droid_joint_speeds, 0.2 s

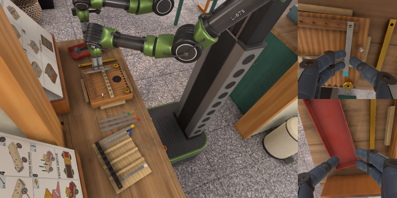R joints 7 10 90 -40 -94 -103, 527 -345 146, -1 0 -100, -1 100 0, 28, tips 0 -23 145, 12 22 147, -12 22 147. L joints -35 25 61 36 -65 116, 520 -154 95, 0 0 -100, 1 -100 0, 6, tips 0 12 146, 12 -11 146, -12 -10 147. Torso joints 814. Base. Camera 618 556 808, -30 -51 -81, -92 36 12

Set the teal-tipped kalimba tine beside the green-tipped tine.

[0.00, 0.00, 0.00, 0.00, 0.00, 0.00, 0.77, 0.000, 0.000, 0.000, 0.000, 0.000, 0.000, 0.000, 0.000, 0.000, 0.00, 0.03, -0.21, 0.05, 0.16, -0.10, 0.95, 0.000, 0.000, 0.000, 0.000, 0.000, 0.000, 0.000, 0.000, 0.000, 0.000, 0.000, 0.000, 0.00]
